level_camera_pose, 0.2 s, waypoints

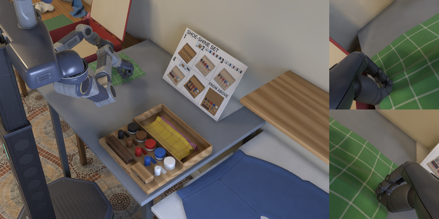R -165 1272 1649, -2 100 5, 82 -1 58, 0, tips 16 42 123, 24 50 125, 6 46 124, -10 41 59, -22 41 54. L -267 1272 1808, 6 100 -4, -80 2 -60, 0, tips 15 -39 124, 23 -46 124, 6 -51 125, -10 -42 58, -22 -41 54. Base. Camera 1290, 3 67 74, 100 -4 0
R459818662498600505582499558000t500500500i500500500m500500500r500500500l500500500 L433818702506600496420502440000t500500500i500500500m500500500r500500500l500500500 B500500500

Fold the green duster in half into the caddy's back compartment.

R459815662498600505582498558003t499496501i501507500m501509501r500499503l501499502 L432815702506600496420502440000t500500501i500496500m501495500r500501507l500501503
